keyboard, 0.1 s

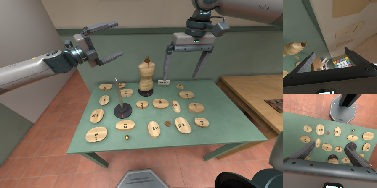R 172 251 359, 0 100 0, -100 0 -9, 128. L -113 149 506, 79 -12 60, 0 -98 -20, 128. Base. Camera 667, 0 71 70, 100 0 0

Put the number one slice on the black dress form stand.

L> d1 f9 s27 i6 e4 j4
